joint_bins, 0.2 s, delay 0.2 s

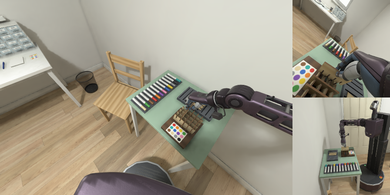R joints 84 60 -95 119 84 -42 2, 444 -104 138, -1 8 -100, 53 85 6, 0, tips 12 33 105, 21 45 106, 6 46 105, -9 36 47, -18 35 43. Torso joints 656. Base. Camera 123 19 570, 59 18 -79, 28 -96 0

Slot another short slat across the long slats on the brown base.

125 128 127 127 125 130 128 0 128 128 128 128 128 128 128 128 128 128 128 128 128 128 128 128 128 128 128
